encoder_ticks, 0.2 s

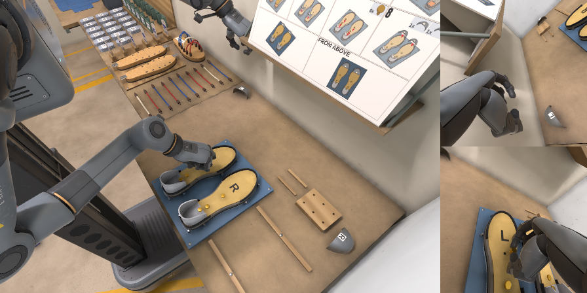R joints -34 22 -39 117 -40 -63 74, 320 -183 906, 0 0 -100, 89 -45 0, 1, tips 17 33 108, 25 57 109, 6 44 68, -13 42 60. L joints 65 50 -79 90 78 -32 -18, 652 79 1057, 21 5 -98, -37 93 -3, 12, tips 17 -26 107, 26 -66 109, 6 -44 75, -13 -40 66. Torso joints 860. Base. Camera 199 -577 1529, 27 54 -79, 86 -51 -6
1665,2297,1604,3384,1597,1326,2891,1,17,33,108,25,57,109,6,44,68,-13,42,60,2783,2622,1148,3075,2935,1682,1849,12,17,-26,107,26,-66,109,6,-44,75,-13,-40,66,860,0,0,2048

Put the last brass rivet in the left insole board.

1667,2294,1604,3367,1593,1337,2900,0,18,35,107,25,55,108,6,44,68,-13,42,61,2783,2622,1148,3076,2934,1682,1849,12,17,-27,107,26,-67,109,6,-44,75,-13,-40,66,860,0,0,2048
